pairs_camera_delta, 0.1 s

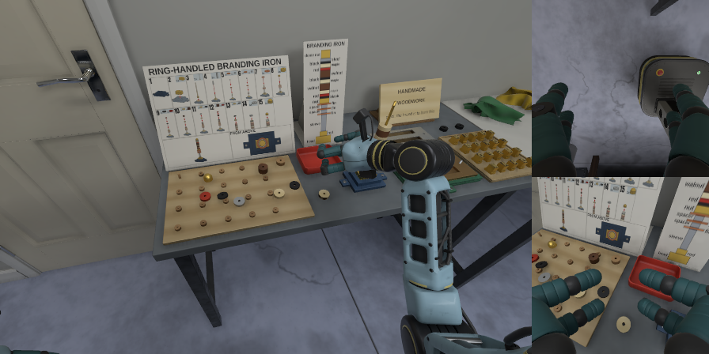R 147 -65 584, -51 -17 84, 81 -42 41, 34, tips 19 -25 110, 19 25 109, -19 26 111, -19 -25 110. L -403 336 390, 0 71 71, 98 -15 15, 112, tips 19 66 131, 19 -66 131, -19 -66 131, -19 66 131. Base. Head -12 45. Camera 1302, 0 -71 -71

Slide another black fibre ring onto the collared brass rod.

R: position x=-49 y=+7 z=+38 rotation rx=-2.1 ry=-0.3 rz=-1.8 grip=-6 thumb thumb_x=+0 thumb_y=+1 thumb_z=-1 index index_x=+0 index_y=-3 index_z=-1 middle middle_x=+0 middle_y=-3 middle_z=-1 ring ring_x=+0 ring_y=+2 ring_z=-1 | L: position x=+0 y=+0 z=+0 rotation rx=+0.1 ry=+0.0 rz=+0.0 | base forward=+0 left=+0 turn_left=+0.0
